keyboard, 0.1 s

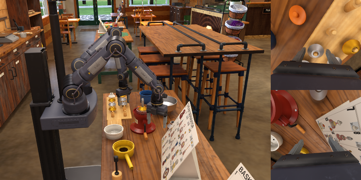R 112 719 1290, 0 100 0, 86 0 -51, 89. L -103 820 1808, 0 100 0, -80 0 -59, 72. Base. Camera 1602, -1 37 93, 100 2 0

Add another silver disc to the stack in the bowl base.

L> x19
